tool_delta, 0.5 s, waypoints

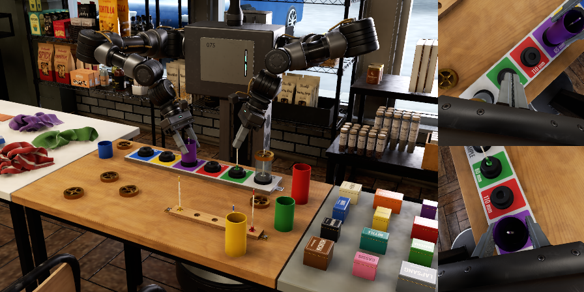R -92 590 1407, 46 82 -34, -60 0 -80, 51. L 60 543 1328, -42 91 -6, -15 0 99, 1. Base. Camera 669, 0 38 92, 100 -1 0

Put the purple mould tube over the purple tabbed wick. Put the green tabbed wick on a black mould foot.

R495500505500499500495 L500500499500500500499 B500500500
